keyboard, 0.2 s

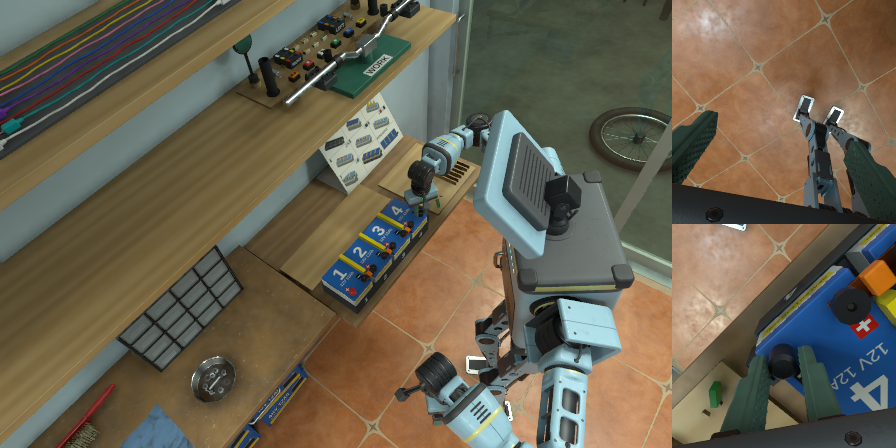R 129 1351 1052, 0 100 0, -94 0 -34, 25. L 80 1243 341, 0 100 0, -5 0 100, 104. Base. Camera 1474, -11 79 60, 99 14 0

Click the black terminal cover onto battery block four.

R> z11
